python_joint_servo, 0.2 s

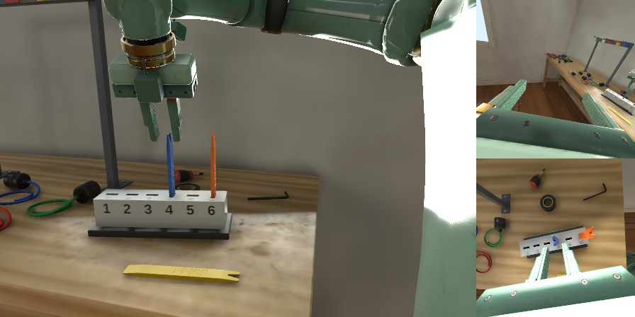R joints 116 34 -101 105 -140 133 98, 493 -214 178, 9 -40 -91, -98 -21 -1, 25. L joints -11 46 65 125 -97 77 -48, 403 456 301, 89 -42 -16, -43 -90 -2, 110. Torso joints 279. Camera 252 254 266, 24 -94 -25, -97 -25 0
right.servo_j([2.026, 0.588, -1.764, 1.838, -2.439, 2.315, 1.709])
right.gripper.move(0.025)
left.servo_j([-0.191, 0.806, 1.131, 2.173, -1.701, 1.338, -0.831])
left.gripper.move(0.110)
torso.move(0.279)

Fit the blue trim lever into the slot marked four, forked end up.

right.servo_j([2.116, 0.530, -1.751, 1.800, -2.386, 2.385, 1.667])
right.gripper.move(0.041)
